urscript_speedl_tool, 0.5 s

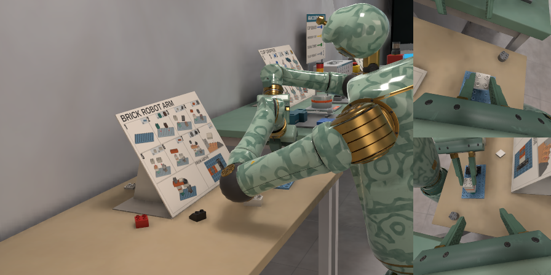R 209 348 1541, -9 82 -56, -99 0 15, 77. L 217 397 1407, 25 76 60, 92 0 -39, 30. Base. Camera 1230, -1 23 97, 100 5 0

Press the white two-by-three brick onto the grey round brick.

speedl(in_tool([0.006, 0.000, -0.009, 0.00, 0.00, 0.00]), a=5) # right
rq_move(78) # right
speedl(in_tool([0.010, 0.000, -0.013, 0.00, 0.00, 0.00]), a=5) # left
rq_move(150) # left
set_base([0.000, 0.000, 0.000])
